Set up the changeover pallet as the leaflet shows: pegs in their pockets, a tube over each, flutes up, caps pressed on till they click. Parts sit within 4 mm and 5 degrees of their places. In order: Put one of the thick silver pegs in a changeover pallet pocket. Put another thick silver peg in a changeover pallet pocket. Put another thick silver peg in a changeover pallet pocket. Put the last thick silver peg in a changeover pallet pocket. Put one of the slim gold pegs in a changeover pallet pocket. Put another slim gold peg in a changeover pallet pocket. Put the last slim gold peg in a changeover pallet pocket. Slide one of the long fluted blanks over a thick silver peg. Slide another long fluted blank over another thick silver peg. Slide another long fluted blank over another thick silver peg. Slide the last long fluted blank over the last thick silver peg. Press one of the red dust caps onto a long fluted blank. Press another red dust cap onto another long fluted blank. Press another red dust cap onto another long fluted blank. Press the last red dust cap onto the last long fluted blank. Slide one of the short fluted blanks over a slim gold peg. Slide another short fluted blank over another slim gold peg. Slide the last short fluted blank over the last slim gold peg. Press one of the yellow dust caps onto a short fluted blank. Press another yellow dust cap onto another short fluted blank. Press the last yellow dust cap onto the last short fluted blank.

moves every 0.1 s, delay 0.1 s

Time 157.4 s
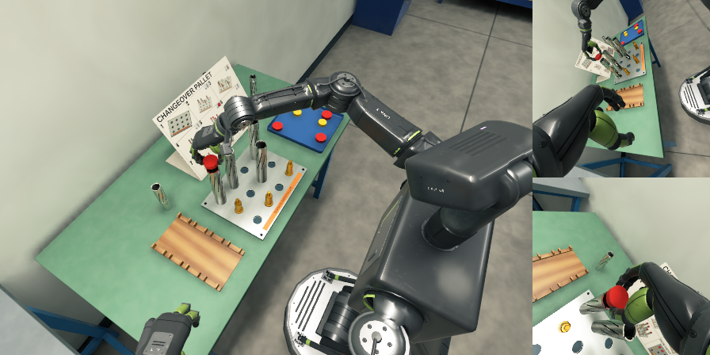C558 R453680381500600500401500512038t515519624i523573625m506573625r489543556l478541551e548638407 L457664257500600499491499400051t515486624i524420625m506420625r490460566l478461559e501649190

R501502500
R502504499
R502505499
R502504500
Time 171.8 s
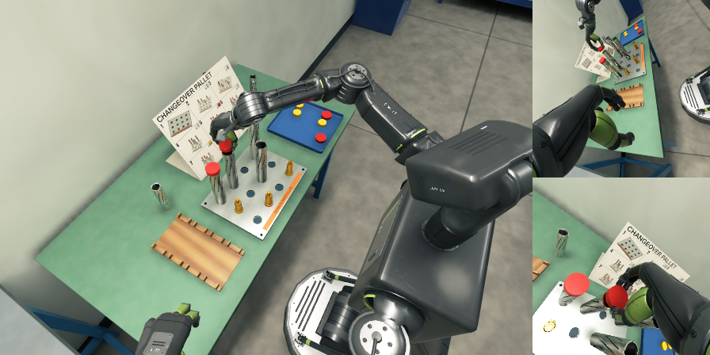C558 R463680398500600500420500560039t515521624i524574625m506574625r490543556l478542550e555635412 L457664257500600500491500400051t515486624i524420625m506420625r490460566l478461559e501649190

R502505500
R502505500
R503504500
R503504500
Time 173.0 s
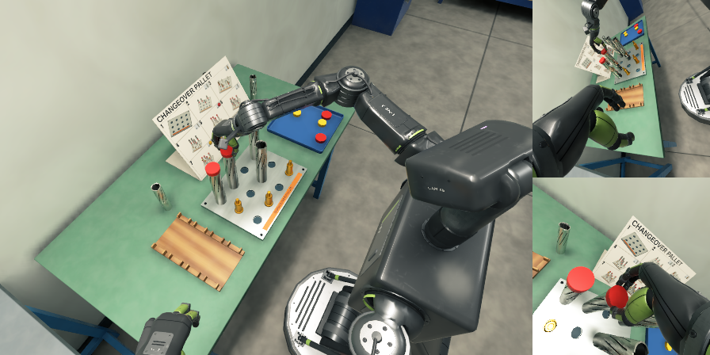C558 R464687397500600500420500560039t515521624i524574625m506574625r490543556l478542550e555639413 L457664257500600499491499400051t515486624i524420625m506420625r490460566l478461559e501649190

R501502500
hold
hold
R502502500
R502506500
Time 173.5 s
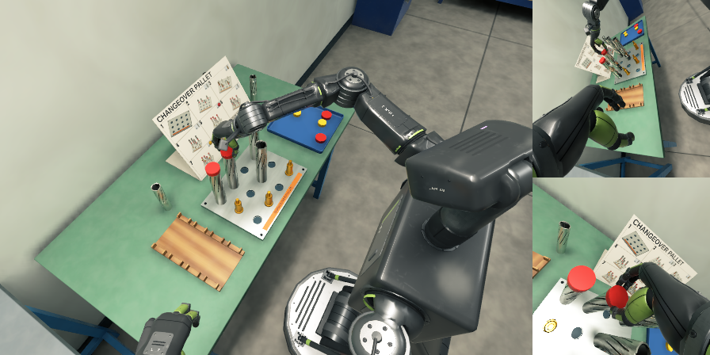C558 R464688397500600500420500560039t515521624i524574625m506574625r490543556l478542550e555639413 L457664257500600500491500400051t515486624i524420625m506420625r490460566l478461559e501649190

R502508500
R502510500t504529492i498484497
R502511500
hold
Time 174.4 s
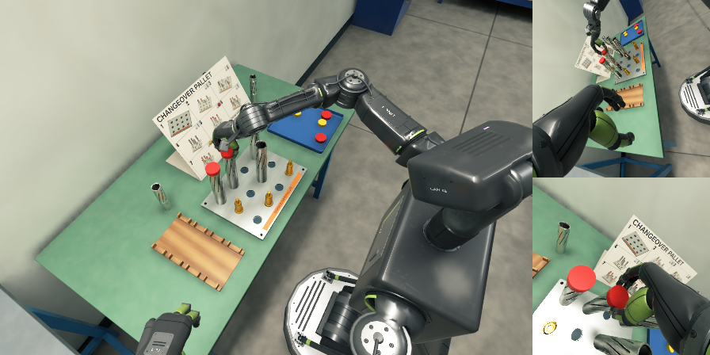C558 R463689398499600501420498561038t515520624i523574625m506574625r490543556l478542550e555640413 L457664257500600500491500400051t515486624i524420625m506420625r490460566l478461559e500649190

hold
hold
R503504500t501515497i499493499m500493499
R502497500t500501500i500499500m500499500
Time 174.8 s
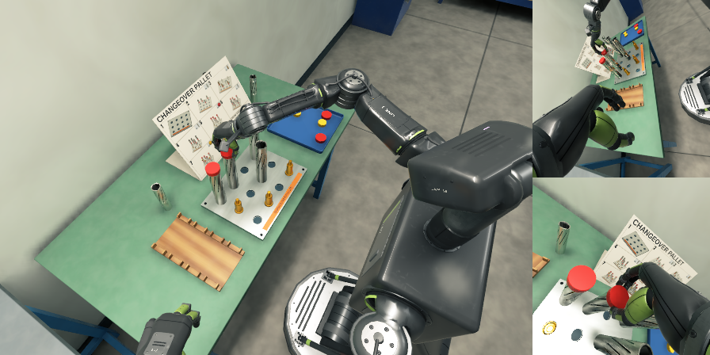C558 R464689398499600501420499560039t515520624i524574625m506574625r490543556l478542550e555640413 L457664257500600500491500400051t515486624i524420625m506420625r490460566l478461559e500649190

R502497500t500498500i500502500m500502500
Rt500496500i500504500m500504500
R503497499t500491500i500509500m500509500r500499502l500499501
Ri500509500m501510500r500497503l501498505
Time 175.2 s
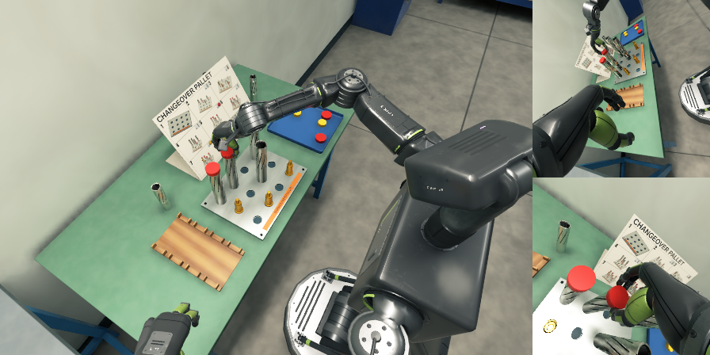C558 R464688397500600500420500560049t514515624i524578625m506579625r490543556l478542551e555640413 L457664257500600499491499400051t515486624i524420625m506420625r490460566l478461559e501649190

Rt501495500i500505500m501505500r500499505l500499504
Rt501499500i500501500r500499503l501498504
R503493503t500498500i500501500m500501501r500501505l501499504
R507480505500502500500t500498500r500499505l501499504
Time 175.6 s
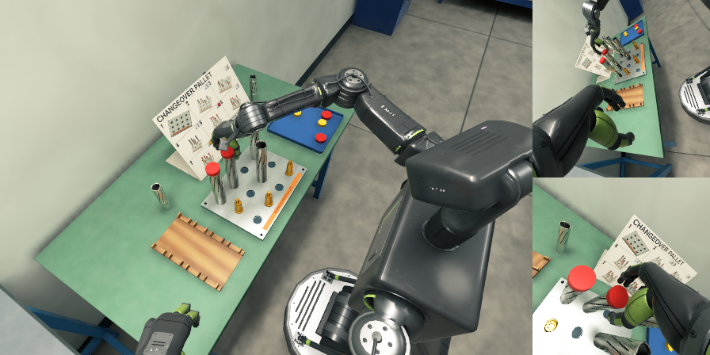C558 R464687398500600500420500560059t515510624i524584625m506584625r490541561l479539556e555639413 L457664257500600500491500400051t515486624i524420625m506420625r490460566l478461559e501649190

R518476512500506500500m500501500r500499505e513486506
R534484521500510500500i500501500r500500502e525487513
R544493529500513500500r500500501l500500501
R547498531500515500500
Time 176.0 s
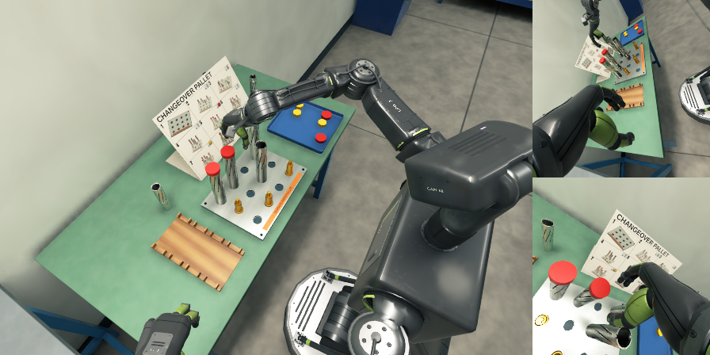C558 R476680406500600501429499571062t515508624i524585625m506585625r490541566l479539559e566635419 L457664257500600500491500400051t515486624i524420625m506420625r490460566l478461559e500649190

R546499531500515500500
R546500531499515499500
R546499530499515499500
R546499530500516499500e536500509
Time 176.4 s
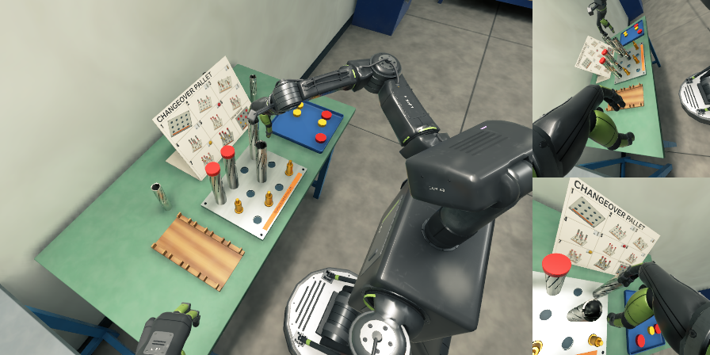C558 R496680419500600500447500585062t515508624i524585625m506585625r490540566l479539559e582636425 L457664257500600500490500400051t515486624i524420625m506420625r490460566l478461559e500649190

R547499531500516500500e537501507
R547499531500515500500e539504506
R547500531500515499500
R546500531500515499500
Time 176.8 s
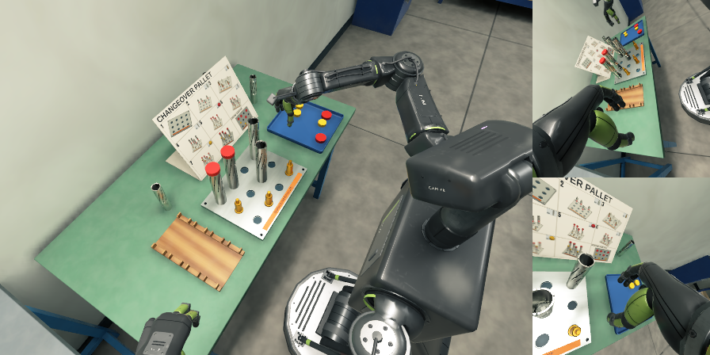C558 R516681433500600500469500595062t515508624i524585625m506585625r490540566l479539559e599638428 L457664257500600500491500400051t515486624i524420625m506420625r490460566l478461559e500649190

R546499530500515500500
R545499530500515500500
R546501530500515499500
R545504529501515499500
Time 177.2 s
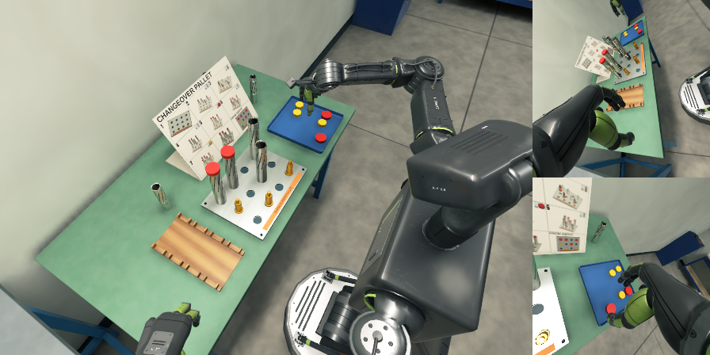C558 R536681446500600499491501600062t515508624i524585625m506585625r490540566l479539559e615642427 L457664257500600499491499400051t515486624i524420625m506420625r490460566l478461559e500649190

R542512527501514499500
R538525524500512500500
R529537518500509500500
R519546511500506500500
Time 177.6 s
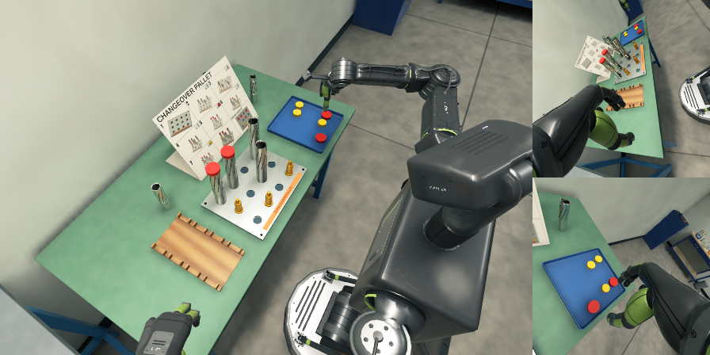C558 R552692457500600500509500600062t515508624i524585625m506585625r490540566l479539559e627647425 L457664258500600499491499400051t515486624i524420625m506420625r490460566l478461559e500649190

R510551506
R505553502
R502553499e493504502 Le500501500
R501553499
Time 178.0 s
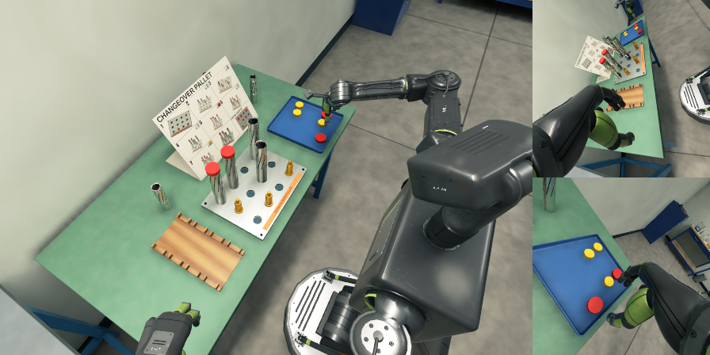C558 R555715458500600499512501599062t515508624i524585625m506585625r490540566l479539559e627651425 L457664258500600499491499400051t515486624i524420625m506420625r490460566l478461559e500649190

R501546499
R501537499
R501523499
R501510499
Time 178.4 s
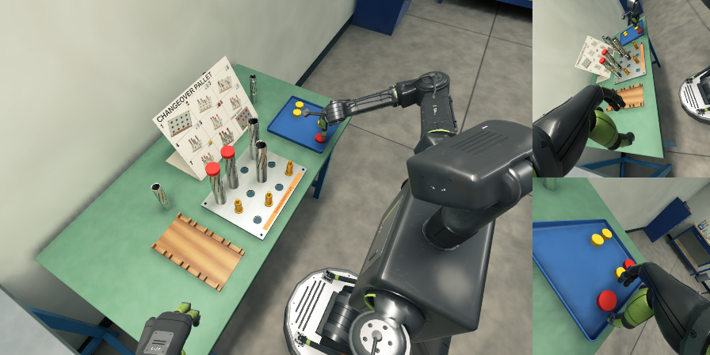C558 R555732458500600500512500599062t515508624i524585625m506585625r490540566l479539559e622653426 L457664258500600499491499400051t515486624i524420625m506420625r490460566l478461559e500649190

hold
hold
hold
hold
R500508500500501500500t500505500i500495500m500495500
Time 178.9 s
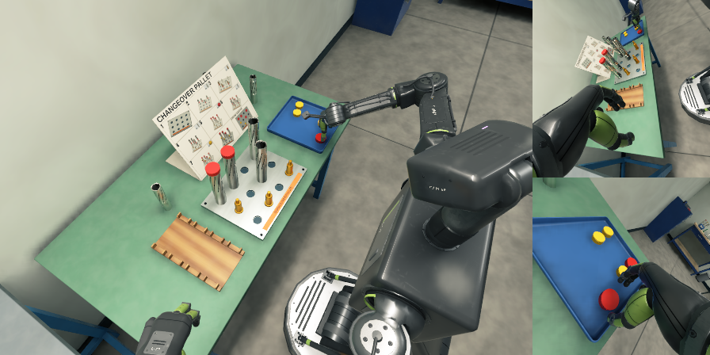C558 R555732458500600500512500599062t515508624i524585625m506585625r490540566l479539559e622653426 L457664258500600499491499400051t515486624i524420625m506420625r490460566l478461559e500649190

R499517500
R499519500t500505500i500495500m500495500
R500516500t500504500i500495500m500495500
R501509500t500504500i500495500m500495500
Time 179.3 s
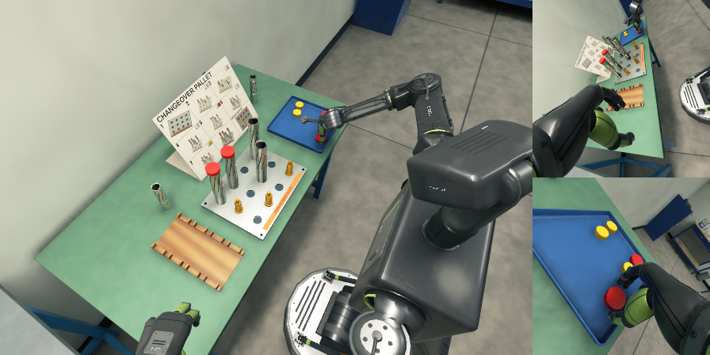C558 R554740459500600500513500599051t515513624i524579625m506579625r490540566l479539559e618655427 L457664258500600499491499400051t515486624i524420625m506420625r490460566l478461559e500649190

R501502499t500504500i500495500m500495500
Rt500504500i500495500m500495500
R501499499t500504500i500495500m500495500
Rt500499500i500495500m500500501
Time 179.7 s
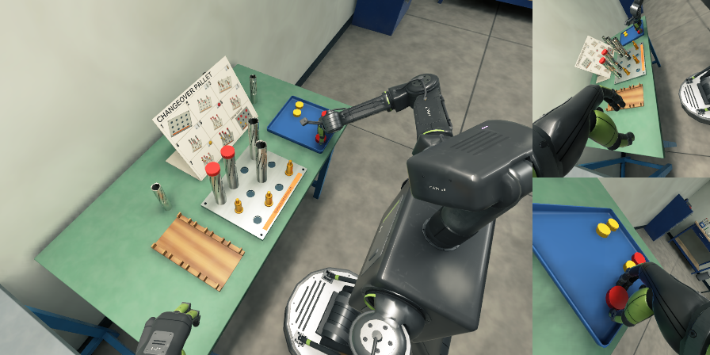C558 R554741459500600500513500599042t515516625i524574626m506574625r490540566l479539559e618655427 L457664258500600499491499400051t515486624i524420625m506420625r490460566l478461559e500649190

Rt500506499i500497499m500498499
Rt501518496i499493498m500493497r500500498l500501498
Rt502530493i498488497m499487496r500500497l501500497
Rt503531492i498486497m499487496l501500497
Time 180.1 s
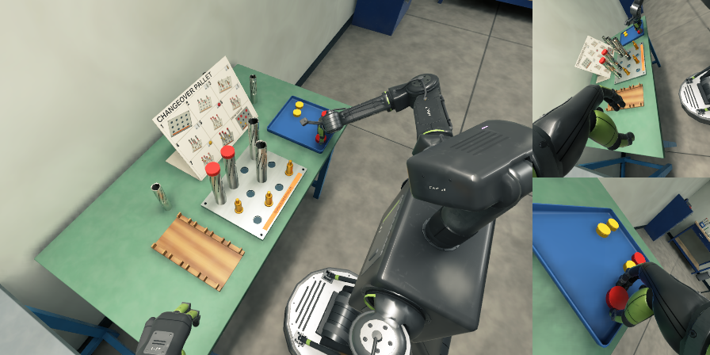C558 R554741459500600500512500599040t515518624i524573625m506573625r490540564l479539558e618655427 L457664258500600499491499400051t515486624i524420625m506420625r490460566l478461559e500649190

Ri498484497m499485496r500500497l501501497
Rm500485495r500500497l501500498
R501497500i498484496l500500498
R501486500r500500497l500500498
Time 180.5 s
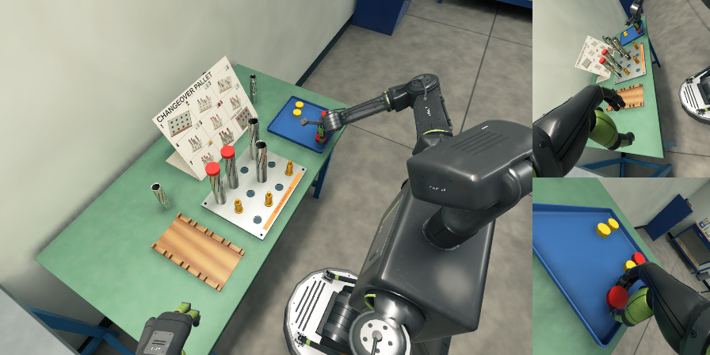C558 R554740459500600500512500599039t515519624i524572626m506573625r490540561l479539555e618655427 L457664258500600499491499400051t515486624i524420625m506420625r490460566l478461559e500649190

R500472500
R500458500t503530491r500501497l500501498
R500450499
R498447499500499500500
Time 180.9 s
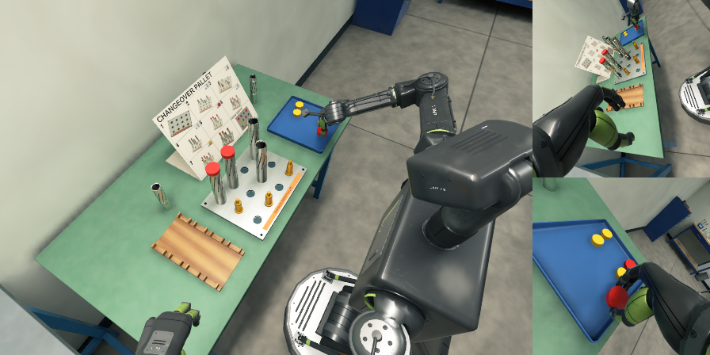C558 R554724458500600500513500599039t515519624i523572625m506573625r490541558l479540552e624652426 L457664258500600499490499400051t515486624i524420625m506420625r490460566l478461559e500649190

R495447498500498500500m500486496r499501499l500501499e506489498 Le500500501
R488449496500496499500
R480452493500493499500
R471460489500490500500r500501499l500501499
